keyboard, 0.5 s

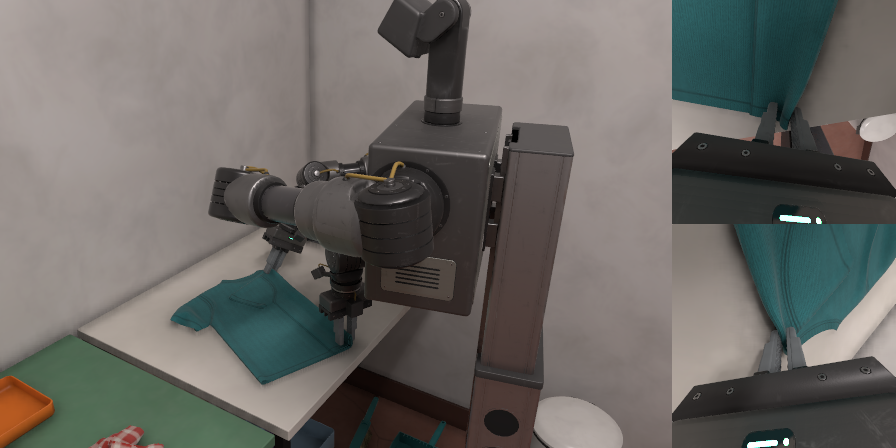R -177 742 1369, -42 86 -28, -72 -50 -48, 9. L 25 739 1051, 0 100 0, 83 0 55, 20. Base. Camera 764, 0 40 92, 100 -1 0

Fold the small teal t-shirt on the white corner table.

R> d1 r1 z26 L> r2 z15
